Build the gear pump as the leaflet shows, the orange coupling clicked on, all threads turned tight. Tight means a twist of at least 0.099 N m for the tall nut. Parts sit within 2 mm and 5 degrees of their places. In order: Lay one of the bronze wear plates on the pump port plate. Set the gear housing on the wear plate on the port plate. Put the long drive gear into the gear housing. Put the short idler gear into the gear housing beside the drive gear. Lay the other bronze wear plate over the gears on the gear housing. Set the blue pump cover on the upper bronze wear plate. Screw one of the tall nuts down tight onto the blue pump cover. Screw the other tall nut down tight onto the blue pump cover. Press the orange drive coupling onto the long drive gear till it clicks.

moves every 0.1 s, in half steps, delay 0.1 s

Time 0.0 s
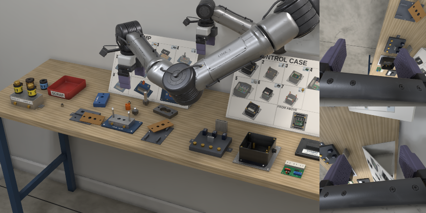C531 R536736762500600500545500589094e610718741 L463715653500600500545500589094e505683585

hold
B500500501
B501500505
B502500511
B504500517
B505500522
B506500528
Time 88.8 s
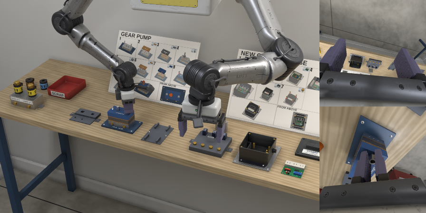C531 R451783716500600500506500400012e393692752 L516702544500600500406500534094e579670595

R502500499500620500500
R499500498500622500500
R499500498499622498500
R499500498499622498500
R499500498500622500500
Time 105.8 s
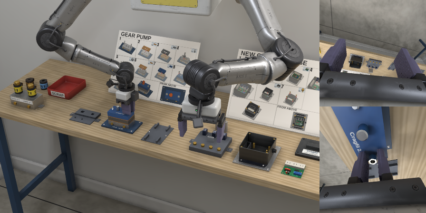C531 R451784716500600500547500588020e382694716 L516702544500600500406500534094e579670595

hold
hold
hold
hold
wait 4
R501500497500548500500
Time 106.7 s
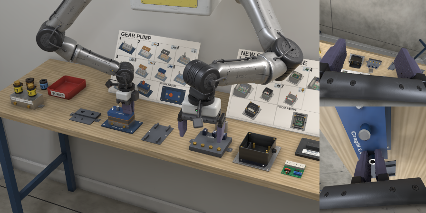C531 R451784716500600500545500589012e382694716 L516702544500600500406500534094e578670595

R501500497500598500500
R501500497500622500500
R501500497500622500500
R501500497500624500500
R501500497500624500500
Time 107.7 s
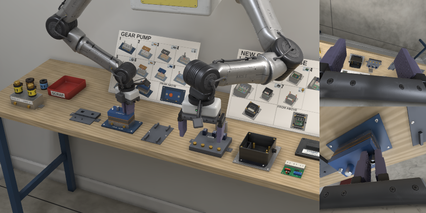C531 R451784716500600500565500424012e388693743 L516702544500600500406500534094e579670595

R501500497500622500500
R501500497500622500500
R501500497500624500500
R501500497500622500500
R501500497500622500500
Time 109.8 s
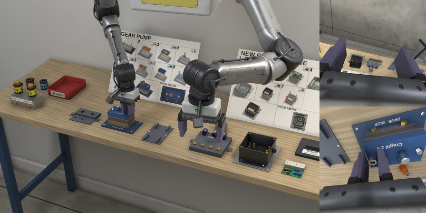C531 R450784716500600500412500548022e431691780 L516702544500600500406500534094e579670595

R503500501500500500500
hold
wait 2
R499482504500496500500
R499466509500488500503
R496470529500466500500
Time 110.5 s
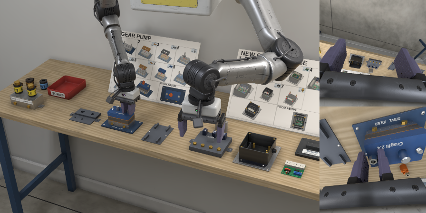C531 R451783716500600500412500547021e431690780 L516702544500600500406500534094e578670595

R492488550500442500500
R489502563500428500500
R491508569500420500500
R491512571500418500500
R491514571500418500500
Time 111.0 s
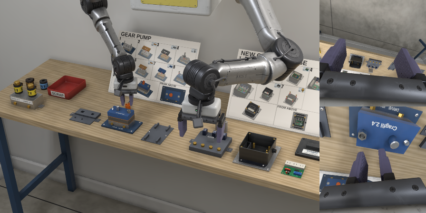C531 R449780728500600500400500499024e415682782 L516702544500600500406500534094e578670595

R491518569500420500500
R490518567500420500500
R490520567500420500500
R491522569500420500500
R491526571500418500500
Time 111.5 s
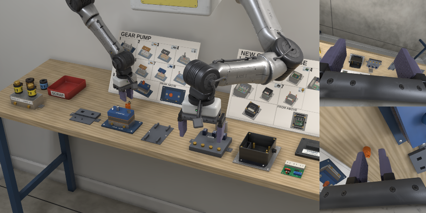C531 R447784746500600500426499432024e402677779 L516702544500600500406500534094e578670595

R491528569500420500500
R491532565502424499500
R491536558502430499500
R495542540500452500500
R499542522500476500500
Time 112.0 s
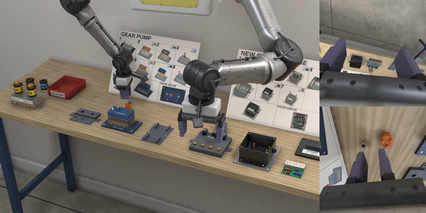C531 R444792763500600500487500401024e399679775 L516702544500600500406500534094e578670595

R500528506
hold
hold
R501500502500500500500
hold
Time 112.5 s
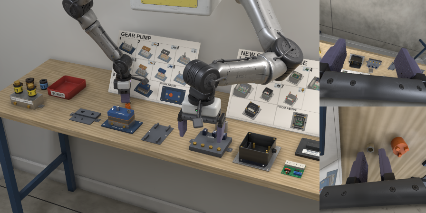C531 R444798766500600500498500400024e401682774 L516702544500600500406500534094e578670595

hold
hold
hold
R501500502500510500500
R501504504500528500500e508500506
R502508506500532500500
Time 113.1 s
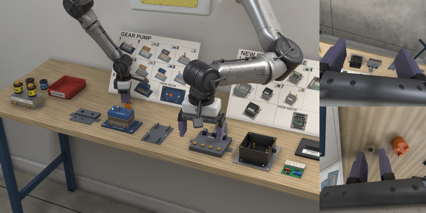C531 R444798767500600500493500400024e402682774 L516702544500600500406500534094e579670595

R500510500500520500500
R500510500
R497510499
R500510500
R500510500
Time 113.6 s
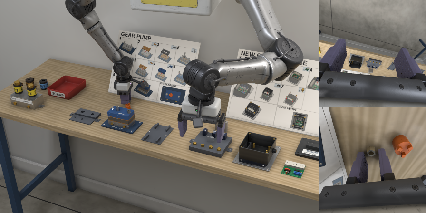C531 R444801767500600500481500402024e404683775 L516702544500600500406500534094e579670595

R500508500500500500476
hold
hold
hold
hold
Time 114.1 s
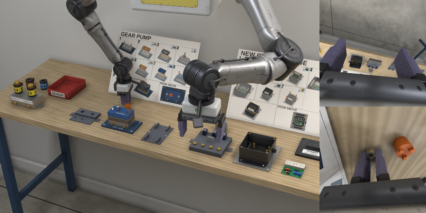C531 R444802767500600500481500402013e405684775 L516702544500600500406500534094e579670595

hold
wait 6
R500482500500498500500
R498464494500494500500
R491448476500474500500
R487442452500452500500
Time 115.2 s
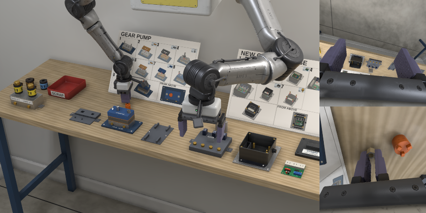C531 R444798767500600500483500402012e403682775 L516702544500600500406500534094e578670595

R483444434500436500500
R483450428500426500500
R481456422500420500500
R480462420500420500500
R480466420500420500500
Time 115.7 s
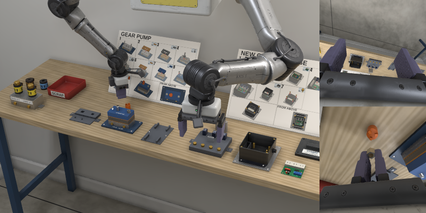C531 R440785751500600500538500407012e387678764 L516702544500600500406500534094e579670595

R481470422500420500500
R481474422500420500500
R479480423500422500500
R481486430500428500500
R485496440500438500500
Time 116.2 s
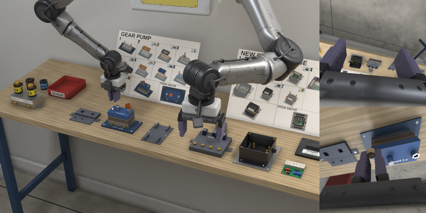C531 R435777731500600500589501454012e376677749 L516702544500600500406500534094e578670595

R490514461500458500500
R495528479500478500500
R500522494
hold
hold
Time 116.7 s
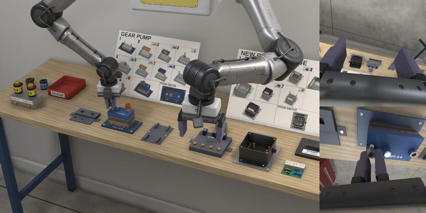C531 R432780722499600500599501486012e375680742 L516702544500600500406500534094e578670595

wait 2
R501502502
R499506503
R501510502
R500510500
R500510500
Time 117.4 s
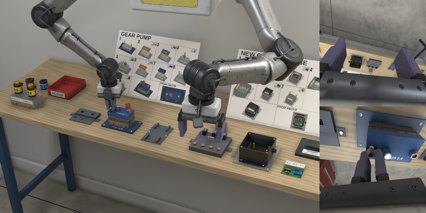C531 R432782722499600500599501485012e375680742 L516702544500600500406500534094e579670595

R498510501
hold
R500500500
R501500502
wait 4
R495500504500542500500
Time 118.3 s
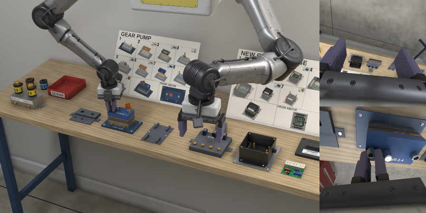C531 R432783722500600500599500485012e376681742 L516702544500600500406500534094e579670595

R491502505500586500500
R488502508500606500500
R491502510500608500500
R491502512500608500500
R494502513500608500500
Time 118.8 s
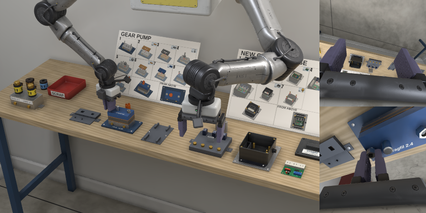C531 R430783723500600500569500427012e378680749 L516702544500600500406500534094e579670595

R496502514500608500500
R498502513500608500500
R501502515500608500500
R503502514500610500500
R507502513500610500500
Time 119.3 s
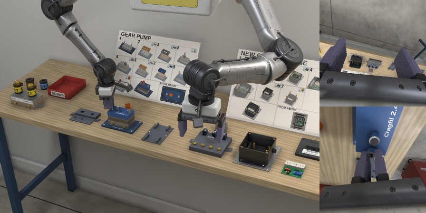C531 R429783726500600500480500402012e383678760 L516702544500600500406500534094e579670595

R508502510500608500500
R509502507500608500500
R511502507500608500500
R512502504500608500500
R511502502500608500500
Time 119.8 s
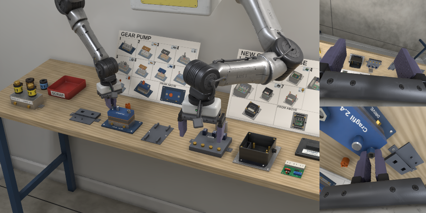C531 R431783728500600500408500461012e395678773 L516702544500600500406500534094e579670595

R512502498500608500500
R510502499500602500510
R506502498500566500505
R500502500500526500500
hold
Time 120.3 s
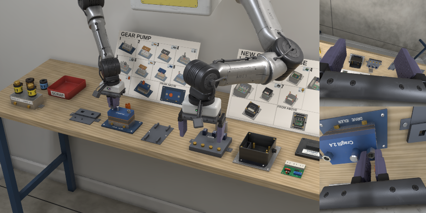C531 R434783728500600500410500543012e415680784 L516702544500600500406500534094e579670595

R497500499500492500500
R497500499500456500500
R491500499500416500500
R485500501500394500500
R485498499500390500500
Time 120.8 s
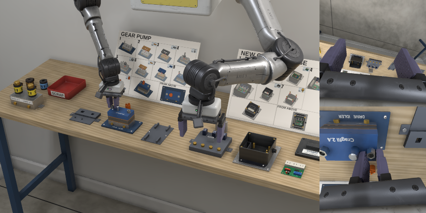C531 R433783729500600500401500517017e408679781 L516702544500600500406500534094e579670595

R489498498500392500500
R489500493500392500500
R490500491500390500500
R490500491500390500500
R494500489502392499500
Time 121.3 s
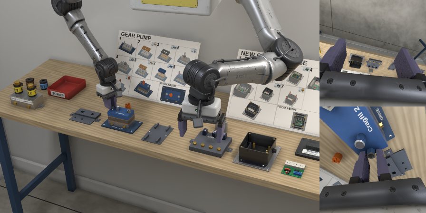C531 R430783728499600500431499427017e389678767 L516702544500600500406500534094e579670595

R496500489502390499500
R499500485499390498500
R502500487499390498500
R504500486500390500500
R506500487500392500500
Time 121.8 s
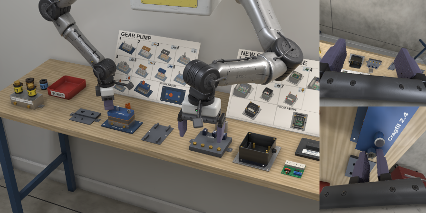C531 R429783725500600500522500403017e380679754 L516702544500600500406500534094e578670595

R507500489500390500500
R510500492500398500483
R507500495500434500500
R504500499500474500500
hold
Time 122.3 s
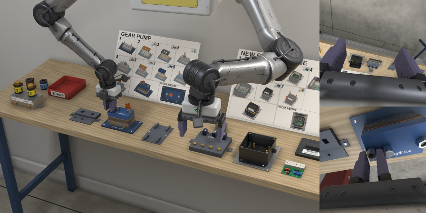C531 R431783722500600500589500453017e377680745 L516702544500600500406500534094e579670595

R500500500
hold
hold
hold
R495500504500544500500
R490500508500588500500
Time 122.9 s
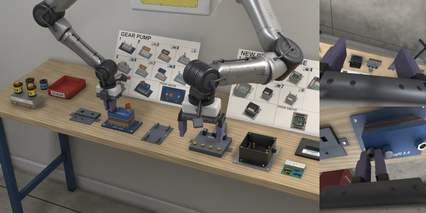C531 R431783722500600500589500455012e376680745 L516702544500600500406500534094e579670595

R491500510500608500500
R491500512500610500500
R494500513500610500500
R496500514500610500500
R499500515500610500500
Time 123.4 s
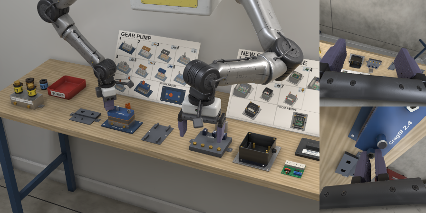C531 R429783724500600500522500402012e380679754 L516702544500600500406500534094e579670595

R501500515500610500500
R505500513500610500500
R507500513500608500500
R508500510500610500500
R510500509500610500500
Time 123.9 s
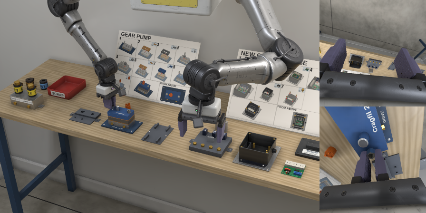C531 R430783728500600500431500427012e389678766 L516702544500600500406500534094e579670595

R511500507499610498500
R512500504499610498500
R513500500500610500500
R510500499502602499510
R506500500500566500505
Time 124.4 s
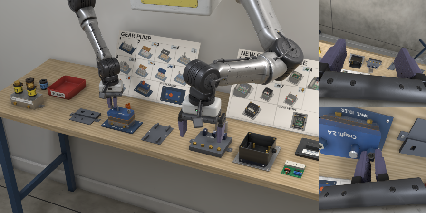C531 R433783729500600500401500517012e407679780 L516702544500600500406500534094e579670595

R501500502500526500500
R499500503
R499500498500492500500
R499500496500456500500
R489500500500416500500
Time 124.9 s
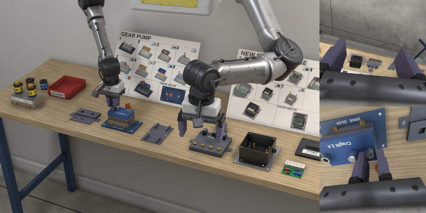C531 R434783729500600500410500543017e414680784 L516702544500600500406500534094e578670595

R485500501500394500500
R487500500499390498500
R489500498500390500500
R487500494500390500500
R490500491500392500500
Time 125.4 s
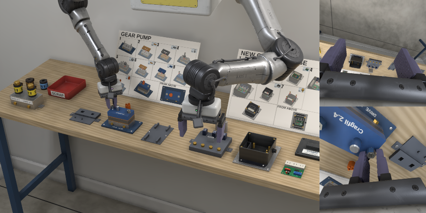C531 R431783728500600500409500459017e395678772 L516702544500600500406500534094e579670595

R490500491502392499500
R494500489500390500500
R497500486500390500500
R500500487500390500500
R500500487500390500500
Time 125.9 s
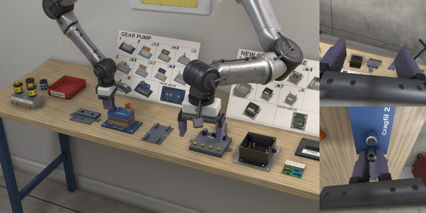C531 R429783726500600500483500401017e383678759 L516702544500600500406500534094e578670595

R504500488500390500500
R506500487500390500500
R509500488500390500500
R509500490500398500483
R507500495500434500500
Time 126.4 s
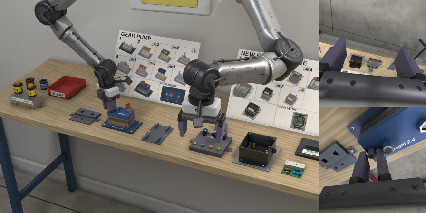C531 R430783723500600500573500431017e377680748 L516702544500600500406500534094e579670595

hold
hold
hold
hold
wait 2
R495500504500542500500
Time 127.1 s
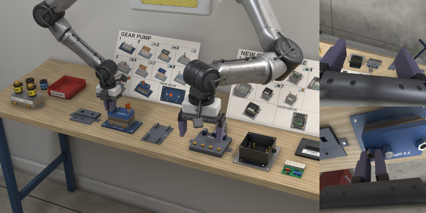C531 R431783722500600500589500455012e376681745 L516702544500600500406500534094e579670595

R490500508502586499500
R491500510502608499500
R491500512500610500500
R494500513500610500500
R496500514500610500500
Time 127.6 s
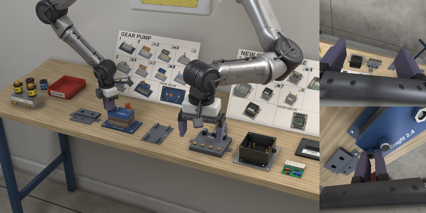C531 R430783724500600500541500409012e379679752 L516702544500600500406500534094e579670595

R499500515500612500500
R501500515502610499500
R505500513502610499500
R507500513500610500500
R508500510500610500500
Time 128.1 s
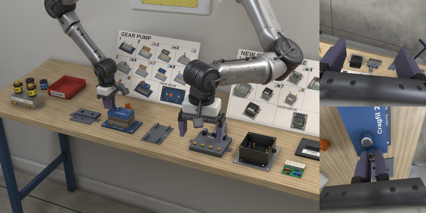C531 R430783727500600500447500415012e386678763 L516702544500600500406500534094e579670595

R510500509502610499500
R511500507500610500500
R512500504500610500500
R513500500502610499500
R510500499500602500510
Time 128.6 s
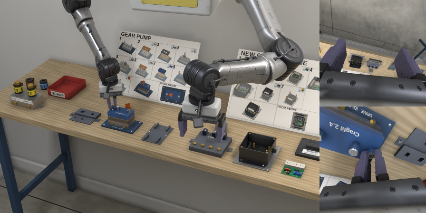C531 R433783729500600500400500497012e402679777 L516702544500600500406500534094e579670595

R506500500500566500505
R501500502500526500500
hold
hold
hold
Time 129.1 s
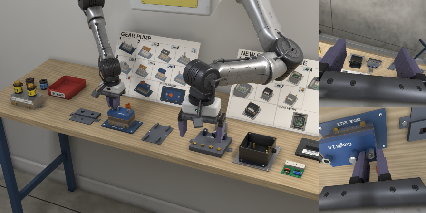C531 R434784729500600500411500546017e415680784 L516702544500600500406500534094e579670595

R499500498500492500500
R496500499500456500500
R491500499500416500500
R485498499500394500500
R487498498500390500500
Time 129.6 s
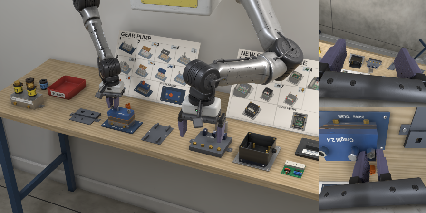C531 R433784729500600500401500517017e407679780 L516702544500600500406500534094e579670595

R489500498500388500500
R490500495502390499500
R488500491502390499500
R490500489500390500500
R494500489500392500500
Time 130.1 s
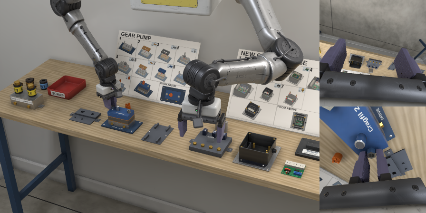C531 R430783728500600500431500427017e389678766 L516702544500600500406500534094e579670595

R498500488500392500500
R499500485500390500500
R499500485500390500500
R504500488502392499500
R507500489500390500500
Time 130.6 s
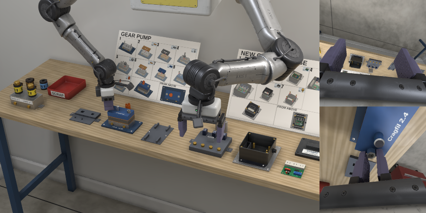C531 R429783724500600500522500402017e380679754 L516702544500600500406500534094e578670595

R509500488500390500500
R509500490500396500483
R506500494500434500500
hold
hold
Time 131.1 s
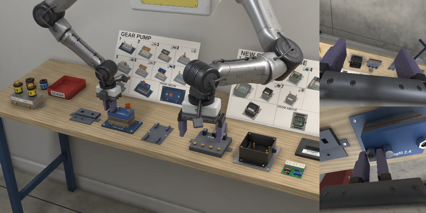C531 R431783722500600499589500454017e376681744 L516702544500600500406500534094e579670595

R500500500
R498500501500500500500
hold
hold
R495500504500544500500
R490500508502588499500
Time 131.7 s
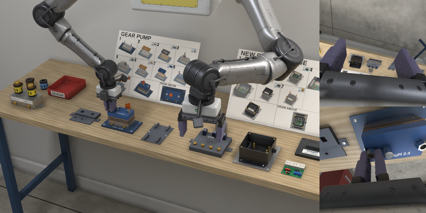C531 R431783722500600500589500455012e376681744 L516702544500600500406500534094e579670595

R491500510502608499500
R491500512500608500500
R494500513500610500500
R496500514500610500500
R499500515500610500500
